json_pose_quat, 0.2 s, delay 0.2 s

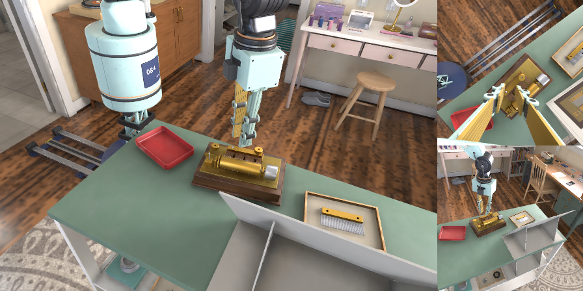R 710 -402 124, -1 0 -100, 71 -71 -1, 32. Base. Camera 872 -965 576, -29 71 -65, 91 41 4
{"arm": {"position": [0.710, -0.402, 0.124], "rotation": [0.003, -0.924, -0.381, 0.004], "gripper": 0.032}, "base": [0.000, 0.000, 0.000]}

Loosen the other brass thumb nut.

{"arm": {"position": [0.739, -0.399, 0.123], "rotation": [0.001, -0.996, -0.084, 0.002]}}
